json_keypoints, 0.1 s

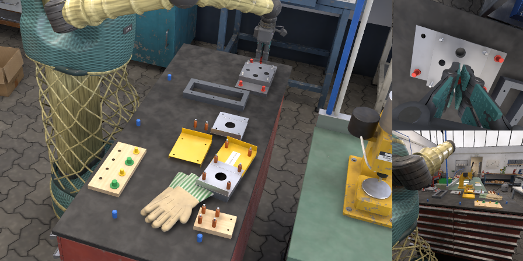R 708 277 119, 0 -1 -100, 21 -98 1, 5. Base. Camera 1363 -1543 1214, -36 69 -62, 86 50 7
{"arm": {"points": [708.3, 279.0, 239.1, 705.3, 289.5, 118.9, 710.5, 265.4, 119.2]}, "base": [0.0, 0.0, 0.000]}

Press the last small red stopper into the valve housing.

{"arm": {"points": [717.5, 332.1, 230.9, 716.4, 340.6, 110.8, 720.6, 321.1, 111.0]}}
